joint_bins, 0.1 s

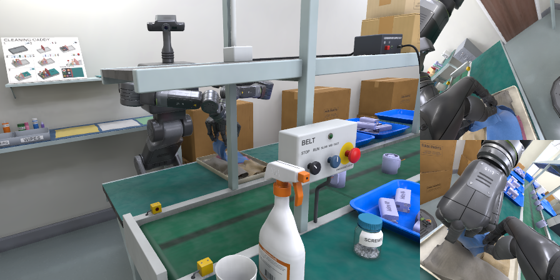R joints 91 17 -96 75 118 -56 -47, 489 48 111, -8 0 -100, -10 100 1, 0, tips 14 39 125, 24 51 126, 6 52 126, -10 43 56, -22 41 51. L joints 76 42 -80 118 74 -55 -2, 403 32 115, 7 -2 -100, -23 97 -4, 0, tips 14 -36 126, 23 -48 125, 7 -49 125, -10 -43 56, -22 -42 51. Torso joints 245. Base. Camera 1482 -620 461, -83 49 -27, 51 86 -5

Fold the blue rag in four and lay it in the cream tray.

128 127 127 128 126 131 132 0 128 128 128 128 128 128 128 128 128 128 128 128 128 128 128 127 131 128 127 132 129 120 0 128 128 128 128 128 128 128 128 128 128 128 128 128 128 128 128 128 128 128
